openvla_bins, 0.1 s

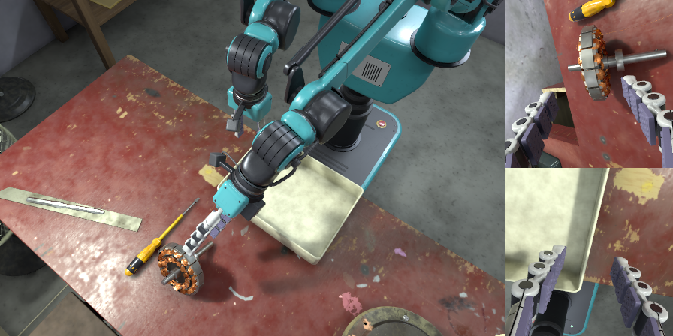R -7 -77 839, -1 48 88, -80 -52 28, 50. L -97 139 682, -54 68 49, 46 -25 85, 70. Camera 830, 0 -48 -88

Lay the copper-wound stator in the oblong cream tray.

128 128 130 128 128 128 111 127 130 129 129 129 129 154
